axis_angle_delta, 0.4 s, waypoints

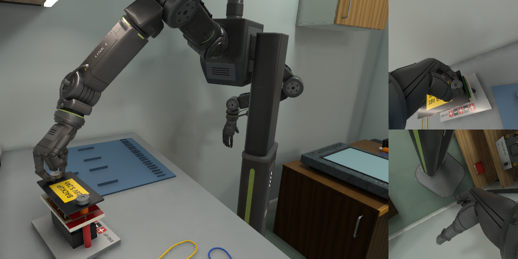R 86 -249 805, -5 -60 -80, 10 79 -60, 81, tips 13 -10 103, 18 89 104, 3 90 105, -11 90 102, -24 88 86. L 207 705 990, -1 -10 -99, -7 -99 10, 17, tips 16 -23 104, 20 -53 105, 6 -52 105, -9 -36 47, -18 -36 43. Base. Camera -321 1051 1285, 43 -85 -31, -89 -46 3

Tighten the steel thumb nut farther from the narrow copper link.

right position: 0.0 0.0 0.0; thumb: 0.0 0.0 0.0
left position: 0.1 -0.2 -0.1; rotation: -0.13 0.05 -0.99 3.2; gripper: 0.2; thumb: -0.7 -2.7 -1.2; index: -0.2 1.4 -0.5; middle: -0.1 1.3 -0.6; ring: 0.0 0.1 0.1; little: 0.0 0.0 0.0
base: 0.0 0.0 0.0
